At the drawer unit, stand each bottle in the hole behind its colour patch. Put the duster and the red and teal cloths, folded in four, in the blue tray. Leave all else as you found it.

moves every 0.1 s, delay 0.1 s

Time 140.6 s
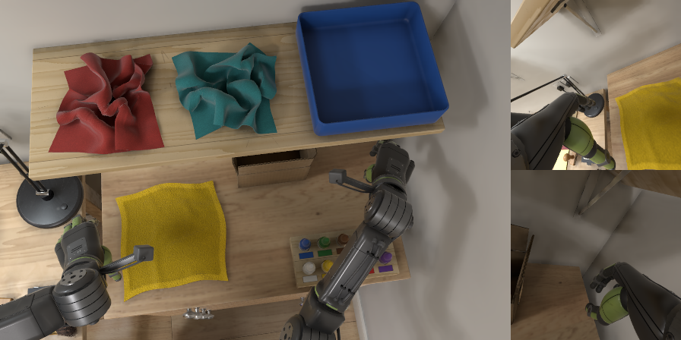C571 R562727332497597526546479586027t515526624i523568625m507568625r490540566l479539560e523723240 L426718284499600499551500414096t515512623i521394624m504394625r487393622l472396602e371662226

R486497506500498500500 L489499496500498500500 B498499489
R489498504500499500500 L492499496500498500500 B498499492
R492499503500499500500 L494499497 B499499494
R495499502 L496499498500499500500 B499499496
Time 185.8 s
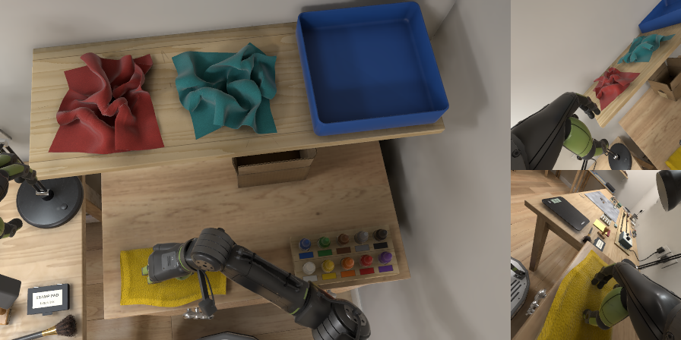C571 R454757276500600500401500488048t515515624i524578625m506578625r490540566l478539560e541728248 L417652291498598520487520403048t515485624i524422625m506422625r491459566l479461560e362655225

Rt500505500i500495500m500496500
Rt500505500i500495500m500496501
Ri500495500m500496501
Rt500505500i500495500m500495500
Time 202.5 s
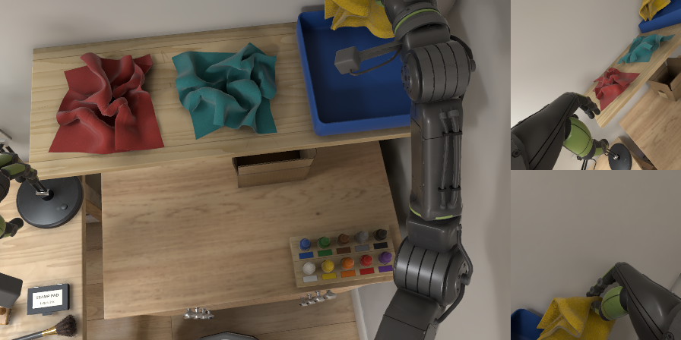C571 R542634375491569571491428569001t506534624i524546624m508554627r490543556l478542551e563667269 L417652291497598520487520403048t515485624i524422625m506422625r491459566l479461560e362654225

R500514492502499500500
R501515487499499499500
R501513483496500500500
R501510479495500500500
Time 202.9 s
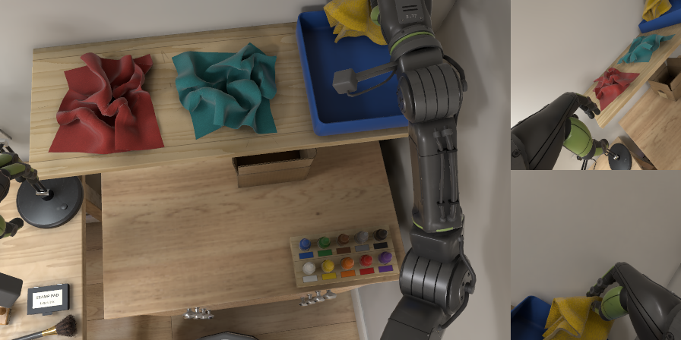C571 R542641372490568572491427568001t506534624i524546624m508554627r490543556l478542551e568674266 L417652291497598520487520403048t515485624i524422625m506422625r491459566l479461560e362654225

R501509477494500499500
R502508478494500499500
R502507480494500499500
R502507480495500499500
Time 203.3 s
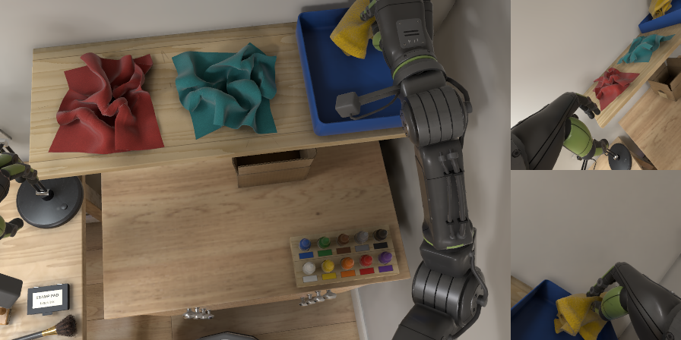C571 R543645363491574567491433573001t506534624i524546624m508554627r490543556l478542551e573677262 L417652291497598520487520403048t515485624i524422625m506422625r491459566l479461560e362654225

R501506483496500499500
R500504487496499500500t512534486
R500502490497499500500
R500501493498500500500
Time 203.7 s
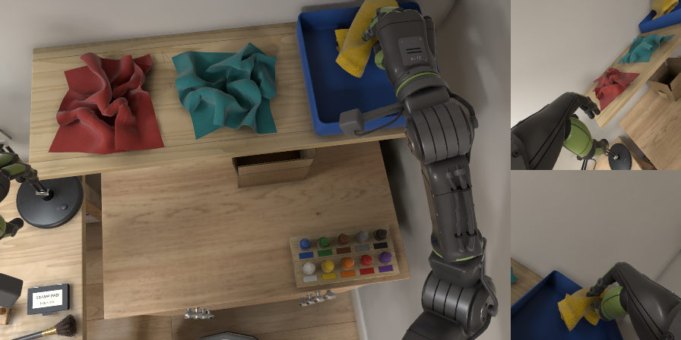C571 R544648357491578562490437577001t506534624i524546624m508554627r490543556l478542551e577678259 L417652291497598520487520403048t515485624i524422625m506422625r491459566l479461560e362655225

hold
hold
hold
R499499497499500499500
R499499496498500499500
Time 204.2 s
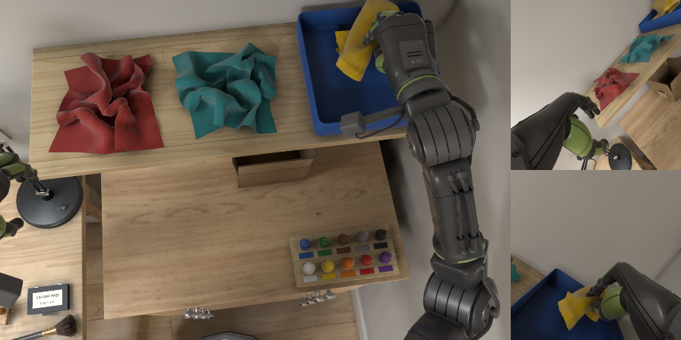C571 R545649356492579561490439578001t506533624i524546624m508554627r490543556l478542551e578678259 L417652291497598520487520403048t515485624i524422625m506422625r491459566l479461560e362655225

R500500495497500499500
R500501494496500499500
R500501492494500499500
R500501491493500499500
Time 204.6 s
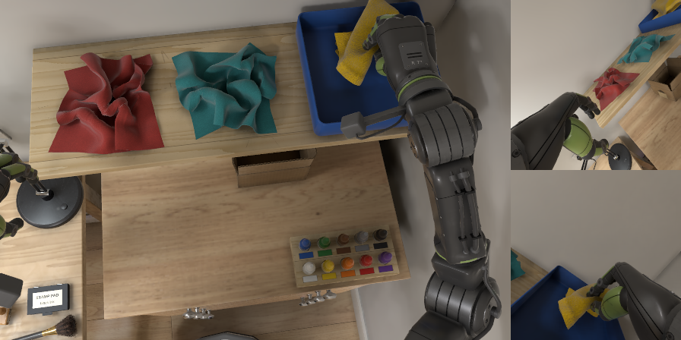C571 R545650354493582557489443581001t506533624i524546624m508554627r490543556l478542551e578677259 L417652291497598520487520403048t515485624i524422625m506422625r491459566l479461560e362655225

R500501490493500499500
R500502490492500499500
R501501490492500499500
R500502490492500499500
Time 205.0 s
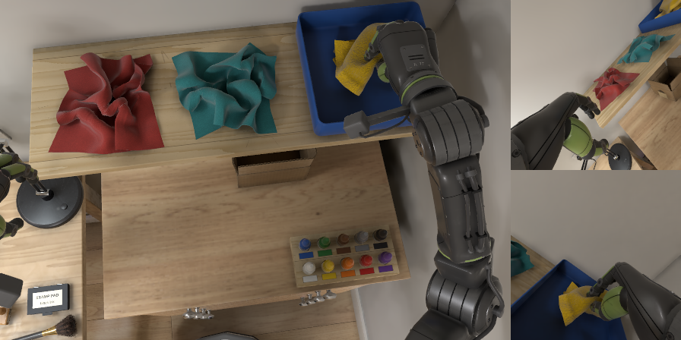C571 R545651350494588547488453587001t506533624i523545624m508553627r490543556l478542551e578674259 L417652291497598520487520403048t515485624i524422625m506422625r491459566l479461560e362655225

R500502490493500499500
R500502491493500498500
R501503492492500498500
R500503492492500499500
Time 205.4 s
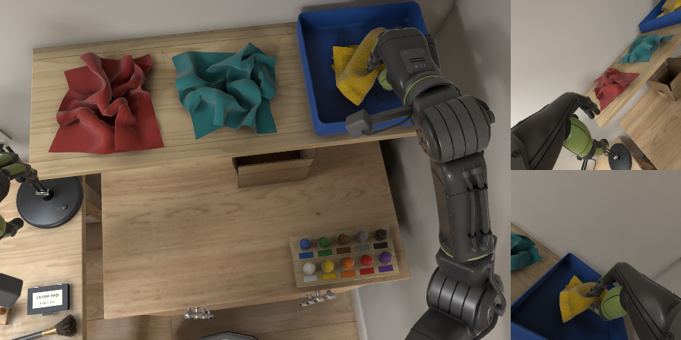C571 R546653346496593537488463592001t506533624i523545624m508553627r490543556l478542551e577672260 L417652291497598520487520403048t515485624i524422625m506422625r491459566l479461560e362655225

R500504492492500499500
R500504492492500499500
R500504492493500499500
R499504493493500499500
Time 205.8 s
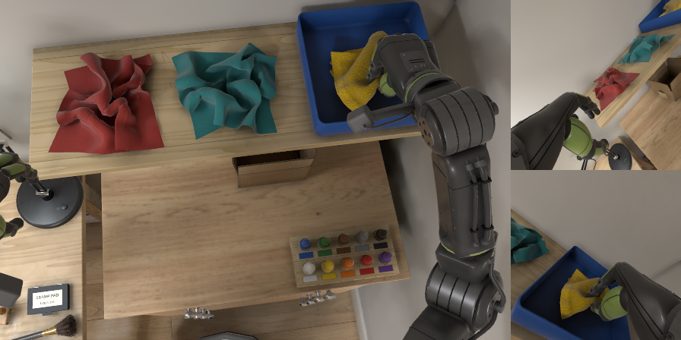C571 R546655343497597526487474596001t506533624i523545624m508553626r490543556l478542551e576670261 L417652291497598520487520403048t515485624i524422625m506422625r491459566l479461560e362655225

R500503494494500499500
R500501495496500499500
R500500496497500499500
R499500497
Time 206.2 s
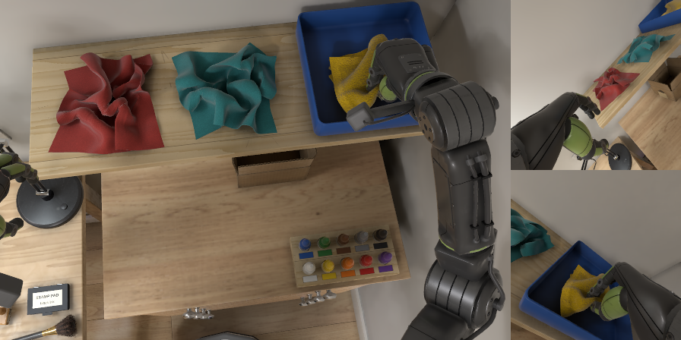C571 R547657341498598518487481597001t506532624i523545624m507552626r490543556l478542551e575669262 L417652291497598520487520403048t515485624i524422625m506422625r491459566l479461560e362655225

R499500498499500500500
hold
hold
hold
R499493499502500500500
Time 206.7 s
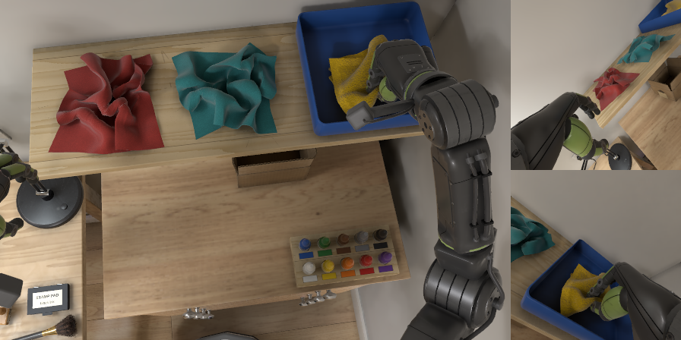C571 R547658340498599517487483598001t506532624i523545624m507552626r490543556l478542551e575669262 L417652291497598520487520403048t515485624i524422625m506422625r491459566l479461560e362655225

R499487501503500500500
R498480502505500501500
R498475503508500501500
R499467503510500501500e498487501
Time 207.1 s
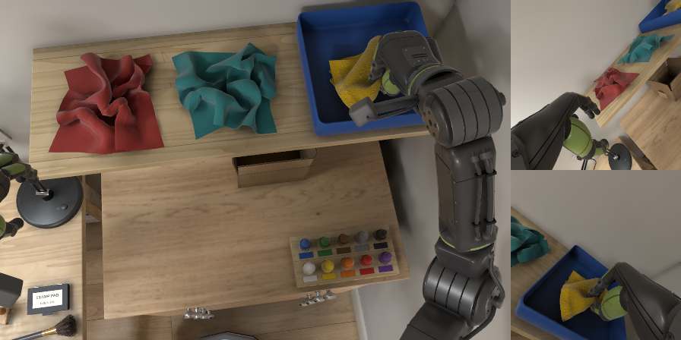C571 R546652342497597523487477596001t506532624i523545624m507553626r490543556l478542551e574667263 L417652291497598520487520403048t515485624i524422625m506422625r491459566l479461560e362655225

R499460502512500502500
R499456498512500502500
R499455494511500501500
R499459489510500501500
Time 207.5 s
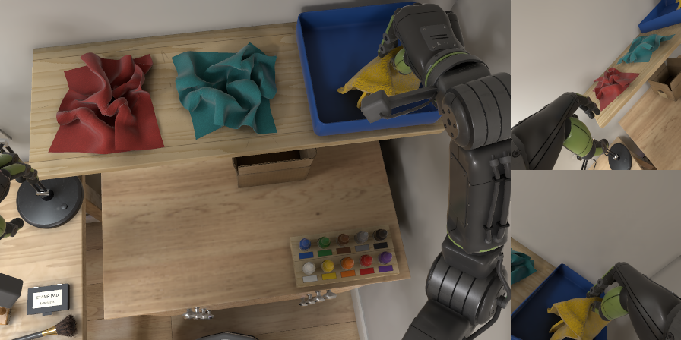C571 R546635343495592538488461591001t506533624i523545624m508553627r490543556l478542551e573661263 L417652291497598520487520403048t515485624i524422625m506422625r491459566l479461560e362655225

R498464483510500501500
R497474476507499500500
R496483469504497499500
R495493462502496498500
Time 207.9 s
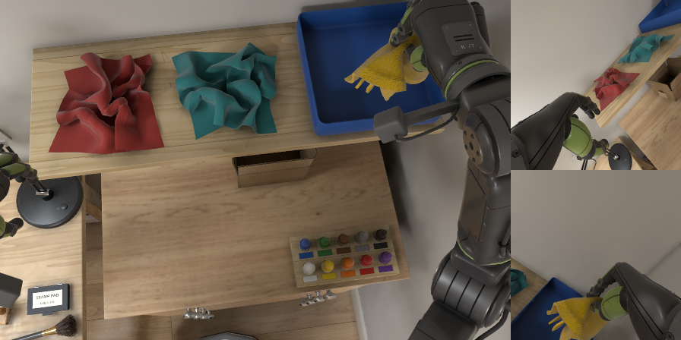C571 R545621336494587549487451586001t506533624i523545624m508553627r490543556l478542551e574657262 L417652291497598520487520403048t515485624i524422625m506422625r491459566l479461560e362655225

R494500457501496498500
R492505455500496498500
R491506455499495498500
R489509459499495497500
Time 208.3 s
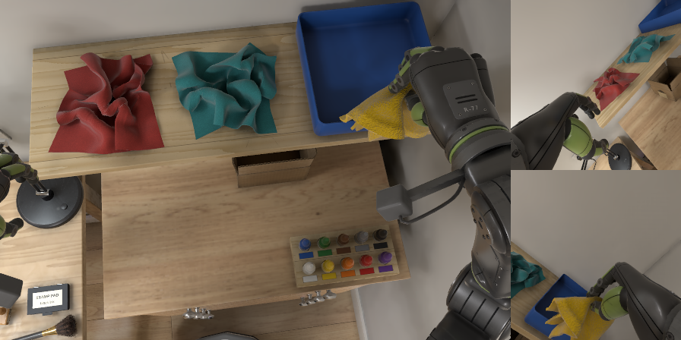C571 R543622318494586551481449584001t506533624i523545624m508553627r490543556l478542551e579659258 L417652291497598520487520403048t515485624i524422625m506422625r491459566l479461560e362655225

R486513464499494497500
R482519471497491496500e511507490
R478524478495489494500e513503487
R475529484494488493500e507505493
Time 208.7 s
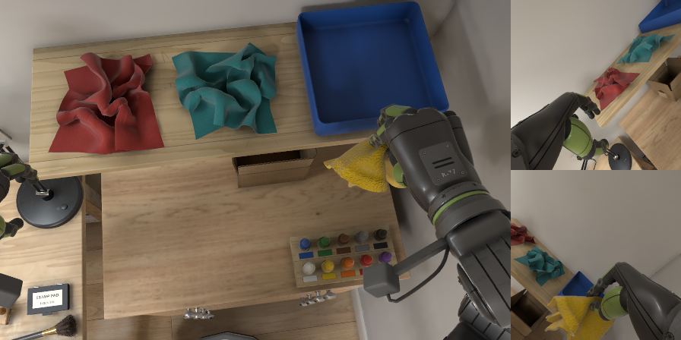C571 R537629304493587548469452582001t507533624i524546624m508553627r490543556l478542551e584662254 L417652291497598520487520403048t515485624i524422625m506422625r491459566l479461560e362655225

R473532487493487493500e502510499
R473532489494487494500
R475529490495488495500
R479523491496490495500
